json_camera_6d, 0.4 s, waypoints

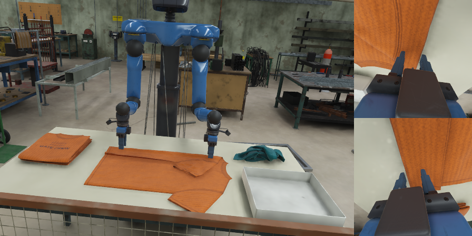R -320 161 1537, -7 96 28, -7 28 -96, 41. L 192 208 1504, -6 96 28, 7 -27 96, 42. Base. Camera 736, 6 -94 -35
{"right": {"position": [-0.320, 0.161, 1.537], "rotation": [0.995, 0.085, -0.047, -0.069, 0.277, -0.958], "gripper": 0.041}, "left": {"position": [0.192, 0.208, 1.504], "rotation": [-0.995, -0.082, 0.049, 0.069, -0.271, 0.960], "gripper": 0.042}, "base": [0.000, 0.000, 0.000]}

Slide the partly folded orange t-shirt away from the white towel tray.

{"right": {"position": [-0.321, 0.176, 1.545], "rotation": [0.995, 0.085, -0.047, -0.069, 0.277, -0.958], "gripper": 0.041}, "left": {"position": [0.191, 0.223, 1.510], "rotation": [-0.995, -0.081, 0.049, 0.069, -0.271, 0.960], "gripper": 0.042}, "base": [0.000, 0.000, 0.000]}
